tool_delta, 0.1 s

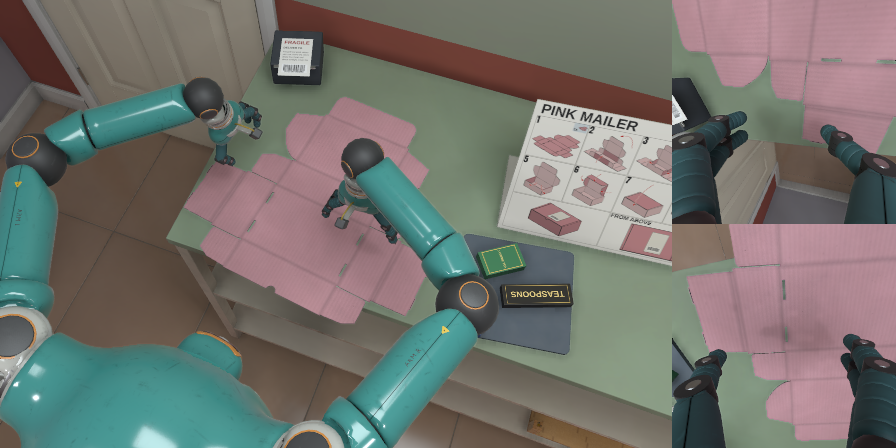R 25 1124 556, -1 100 -2, -88 0 47, 126, tips 0 -74 146, 12 73 147, -12 73 147. L -227 1109 748, 12 96 26, -45 28 -85, 81, tips 0 50 145, 12 -48 147, -12 -48 147. Base. Camera 1232, -2 90 44, 100 2 0

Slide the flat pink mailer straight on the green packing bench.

R496498503500498500500i500500500m500500500 L498499505501500500501t500500500i500500500m500500500 B500500500
